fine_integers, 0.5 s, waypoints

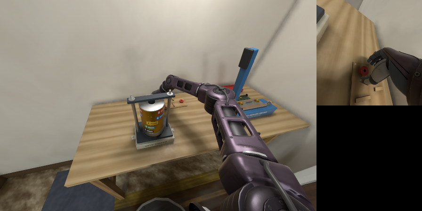R 630 -194 39, 0 1 -100, 60 80 0, 46, tips 12 10 105, 18 69 105, 3 69 105, -10 70 102, -23 71 92. Base. Head -20 42. Camera 130 -31 501, 70 -25 -67, -34 -94 0
63029,-19443,3881,-9971,-29727,-63,4599,1228,1003,10456,1766,6858,10535,307,6864,10506,-1025,6954,10193,-2348,7058,9204,0,0,0,-3499,7331

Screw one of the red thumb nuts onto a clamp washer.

63076,-19444,2109,-9982,-29718,-63,2175,1231,2137,10467,1765,5724,10547,307,5774,10517,-1026,5558,10201,-2349,5908,9210,-6,26,0,-3492,7332
